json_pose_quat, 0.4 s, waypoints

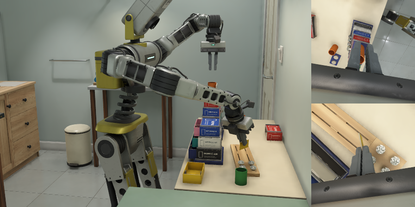R 529 -58 101, 19 42 -89, 91 -41 1, 1. L 340 199 361, 0 0 -100, -98 -20 0, 11. Base. Camera 733 -1475 577, -37 90 -22, 93 37 -2
{"right": {"position": [0.529, -0.058, 0.101], "rotation": [0.128, -0.814, -0.529, -0.202], "gripper": 0.001}, "left": {"position": [0.340, 0.199, 0.361], "rotation": [0.000, 0.775, -0.632, 0.001], "gripper": 0.011}, "base": [0.000, 0.000, 0.000]}

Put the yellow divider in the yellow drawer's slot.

{"right": {"position": [0.475, -0.149, 0.099], "rotation": [0.077, -0.914, -0.338, -0.212], "gripper": 0.000}}
